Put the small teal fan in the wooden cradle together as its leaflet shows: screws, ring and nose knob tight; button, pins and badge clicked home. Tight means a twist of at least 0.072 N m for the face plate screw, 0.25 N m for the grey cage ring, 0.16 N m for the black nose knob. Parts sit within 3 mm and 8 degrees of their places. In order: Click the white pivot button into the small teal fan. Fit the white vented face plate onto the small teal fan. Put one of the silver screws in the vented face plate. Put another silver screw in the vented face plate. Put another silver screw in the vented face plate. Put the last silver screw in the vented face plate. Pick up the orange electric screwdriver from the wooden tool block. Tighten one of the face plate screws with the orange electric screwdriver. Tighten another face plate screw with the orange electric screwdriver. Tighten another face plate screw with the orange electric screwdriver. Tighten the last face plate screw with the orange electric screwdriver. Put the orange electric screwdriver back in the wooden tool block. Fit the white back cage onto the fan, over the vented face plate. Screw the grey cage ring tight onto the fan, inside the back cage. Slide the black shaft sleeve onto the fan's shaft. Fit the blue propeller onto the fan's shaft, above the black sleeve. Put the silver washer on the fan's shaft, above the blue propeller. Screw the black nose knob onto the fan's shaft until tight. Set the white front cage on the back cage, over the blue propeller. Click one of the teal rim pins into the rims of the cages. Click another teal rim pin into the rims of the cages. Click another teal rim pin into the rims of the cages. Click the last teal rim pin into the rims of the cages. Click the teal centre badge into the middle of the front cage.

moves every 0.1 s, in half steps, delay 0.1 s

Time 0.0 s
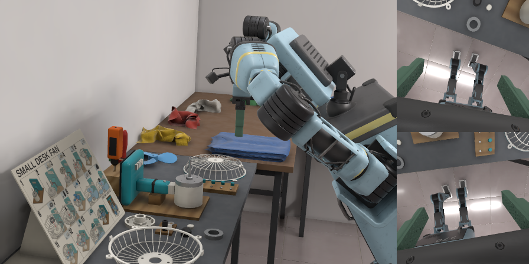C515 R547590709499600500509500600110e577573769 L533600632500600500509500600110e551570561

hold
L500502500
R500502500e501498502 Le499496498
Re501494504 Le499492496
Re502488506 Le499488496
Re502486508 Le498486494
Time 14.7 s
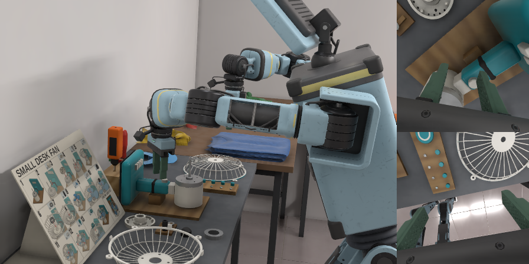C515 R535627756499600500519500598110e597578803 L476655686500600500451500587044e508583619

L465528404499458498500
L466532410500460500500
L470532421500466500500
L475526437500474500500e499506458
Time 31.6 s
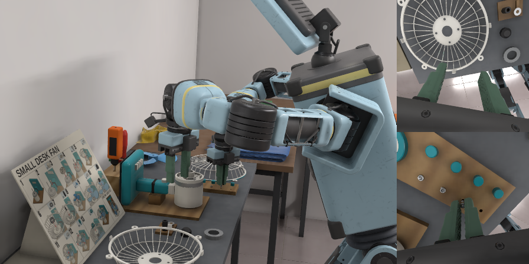C515 R528674733498600500583501555007e570594793 L493628608500600501560500580048e530572540

R455444454
R443448443e437472455
R438450438
R437450436
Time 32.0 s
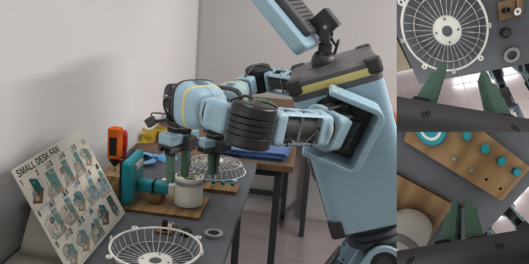C515 R518662723499600500583501556007e561589787 L493628608500600500560500580048e530572540

R439452436
R439452436
R440458438
R445468442
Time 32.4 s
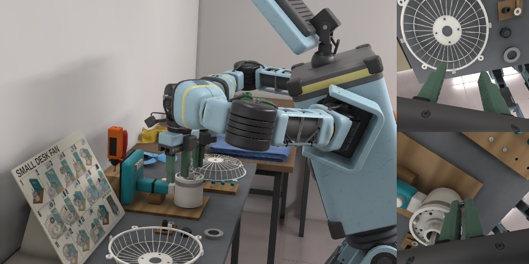C515 R504651709499600500583501555007e548585774 L493628608500600500560500580048e530572540

R456480455500500500500
R470488472
R484494484
hold
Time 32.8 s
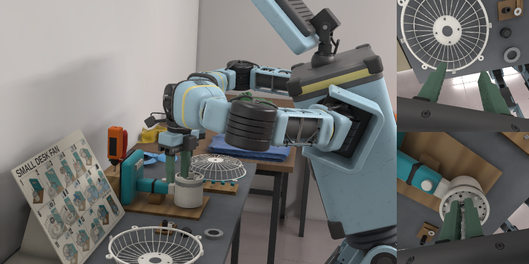C515 R496647700499600500583501555007e541583763 L493628608500600501560500580048e530572540

hold
hold
R500516500
R500528500499500503500
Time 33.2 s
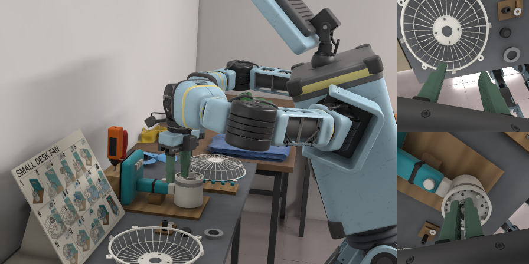C515 R496647700499600500583501555007e540583762 L493628608500600501560500580048e530572540

R500530500
R500522500e500504500
R500518500
R499514498
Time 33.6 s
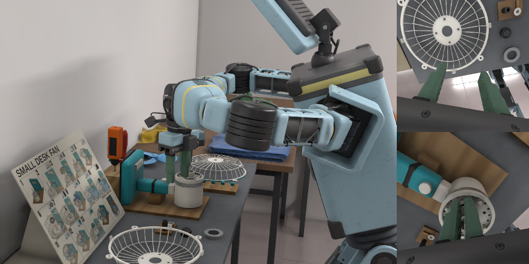C515 R496653700498600499583502555007e540585763 L493628608500600501560500580048e530572540

hold
hold
R501500502
hold
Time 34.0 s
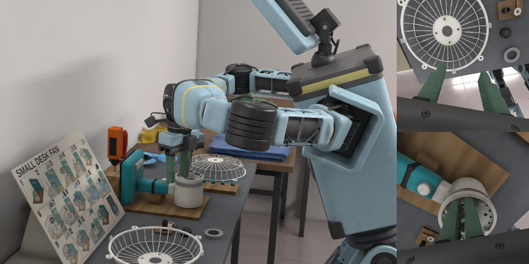C515 R496655699498600499583502555007e540586762 L493628608500600501560500580048e530572540

hold
hold
R500500500500500500513
hold
hold
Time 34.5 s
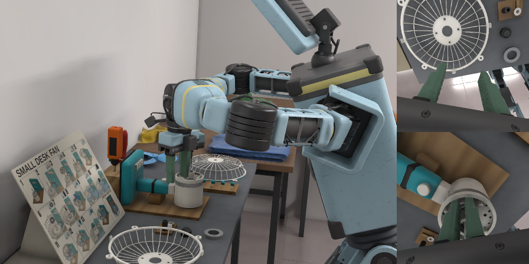C515 R496655700498600499583502555016e540586762 L493628608500600501560500580048e530572540

hold
R500490500
R500474500
R511466515500490500500
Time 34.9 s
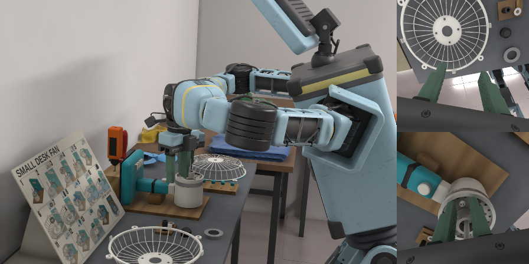C515 R496653700498600499583502555020e540586763 L493628608500600501560500580048e530572540

R528468541499472498500
R541492562499460498500
R547528573502456499500
R550554574502454499500
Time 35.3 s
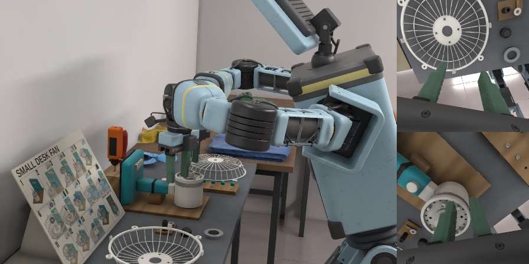C515 R502649709498600499569502572020e546583771 L493628608500600501560499580048e530572540

R548564570501454497500
R548566569501454497500e550522551
R546566569500456500500e553520546
R542566564500460500500e548520539
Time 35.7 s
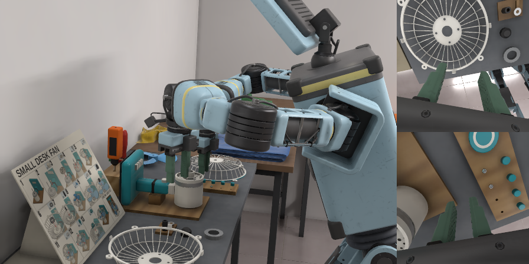C515 R513663725499600500540501592020e557588783 L493628608500600501560499580048e530573540

R536566551502466499500
R524560534502476499500
R509542516
R503526503
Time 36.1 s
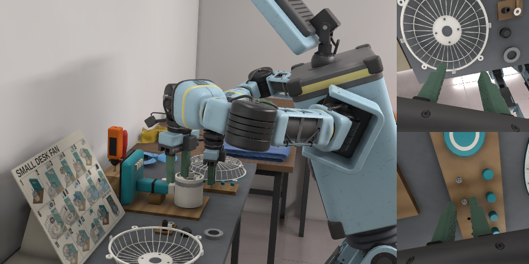C515 R519677735499600500519500598020e565593790 L493628608500600501560500580048e530573540

hold
hold
R498500501
hold
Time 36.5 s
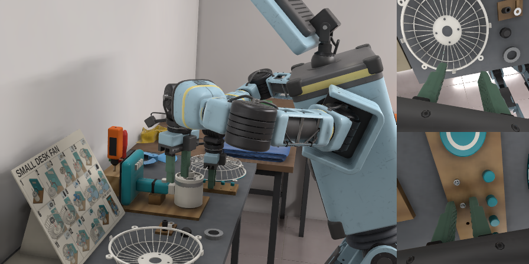C515 R519679735499600501519500598020e565595790 L493628608500600501560500580048e530573540

R500500500500500500480
hold
hold
hold
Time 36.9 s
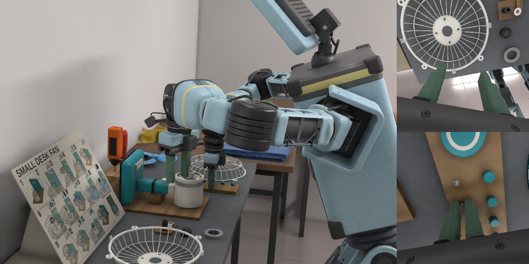C515 R519679735499600501519500598008e565595790 L493628608500600501560500580048e530573540

R500488500
R500464500
R497446490500494500500
R491440471500482500500
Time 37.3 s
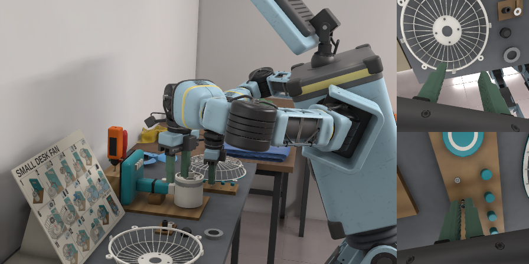C515 R519674735499600501519500598008e566593790 L493628608500600501560500580048e530573540

R483440453500472500500
R478440440500464500500
R476440432500460500500
R476442432500460500500e448466452
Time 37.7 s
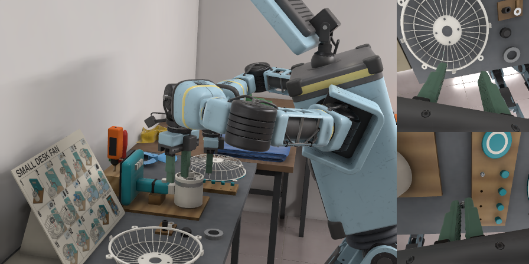C515 R515661724498600500496500600008e560588786 L493628608500600501560500580048e530573540

R475444430500458500500
R474448428500456500500
R474460428500458500500
R476476432500460500500
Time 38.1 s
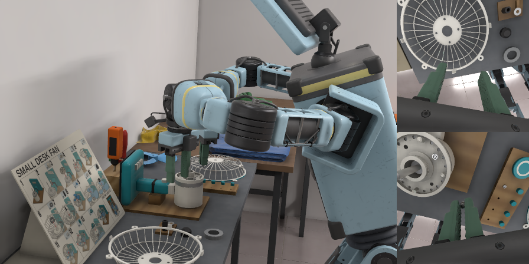C515 R510649708498600500465499594008e550581776 L493628608500600500560500580048e530573540

R479490444500466500500
R488502464500478500500
R494504481500488500500
hold
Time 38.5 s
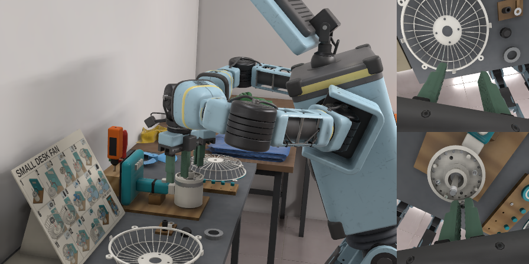C515 R506647698499600500445499584008e543581766 L493628608500600501560500580048e530573540

hold
hold
R498514501501500502500
R498528501
R500530500
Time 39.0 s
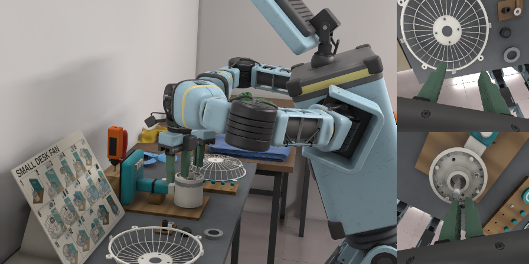C515 R506648698498600500445499583008e542581765 L493628608500600501560500580048e530573540

R500524500
R500518500
R500514500
R500508500
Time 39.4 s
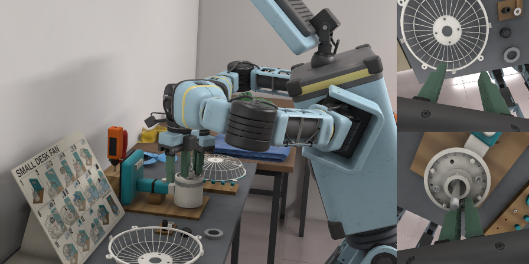C515 R506654698498600501445498583008e542584765 L493628608500600501560500580048e530573540

hold
hold
R500500500500500500512
hold
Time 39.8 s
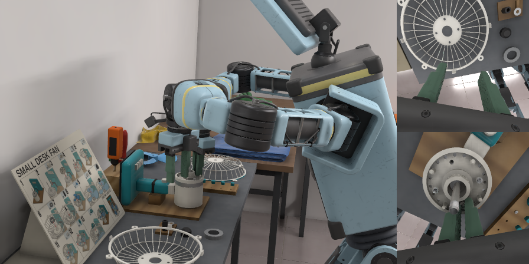C515 R506655698498600501445498583008e542585765 L493628608500600501560500580048e530573540

R500500500
hold
R500496500
R500482500
R501468504500504500500
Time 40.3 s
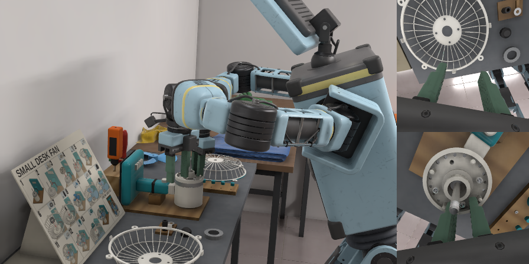C515 R506655698498600501445498583020e542585765 L493628608500600501560500580048e530573540

R504462524500528500500e512472517
R505466547500554500500
R508486565499574498500
R509512573499582498500
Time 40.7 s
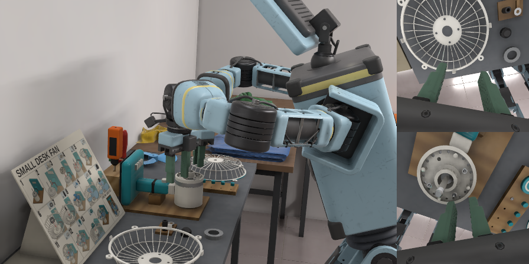C515 R506647703498600501463498593020e544580769 L493628608500600501560499580048e530573540

R508538571500582500500
R509552566500578500500
R508558563498574501500e535524537
R508562563498572501500
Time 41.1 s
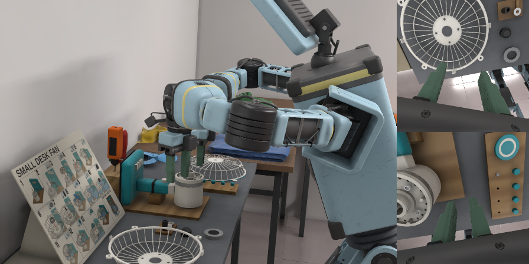C515 R508654718499600501523499597020e553584779 L493628608500600501560499580048e530573540

R505562561500570500500
R507564559500568500500
R506562551500558500500
R507562540500546500500
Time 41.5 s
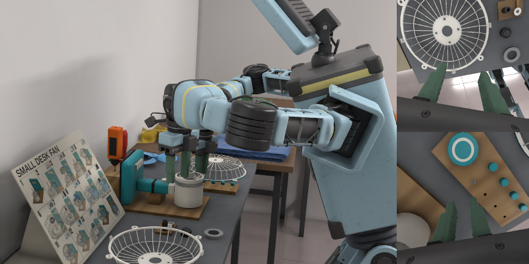C515 R510667731499600500569500572020e560590786 L493628608500600501560499580048e530573540

R503550522501526502500
R500534506
R498516501
hold
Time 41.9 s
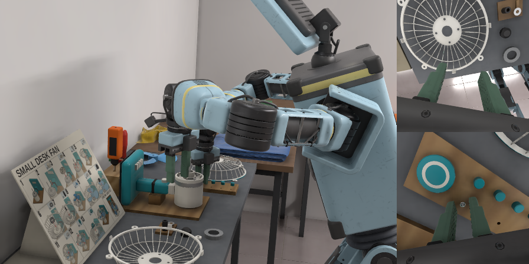C515 R510678737499600500583501556020e562596787 L493628608500600501560500580048e530572540

hold
R500500500500500500480
hold
hold
hold
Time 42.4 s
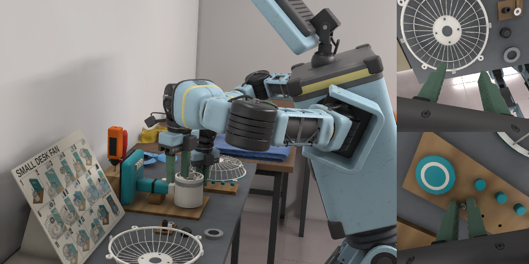C515 R510679737499600501583501556009e562596787 L493628608500600501560500580048e530572540

R499496498
R499476498
R499454498500502500500e502472506
R496434487500512500500e496464501
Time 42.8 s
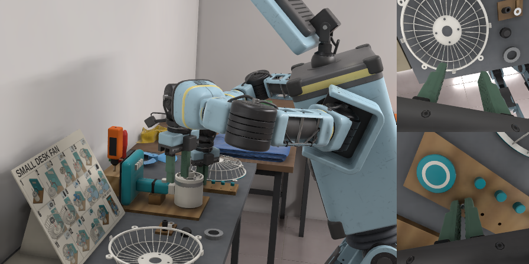C515 R510677737499600501583501556008e562595787 L493628608500600501560500580048e530573540

R491424473500526500500e489466493
R483420455499544498500e475468481
R478424440499558498500e462468468
R475426430500564500500e455468460
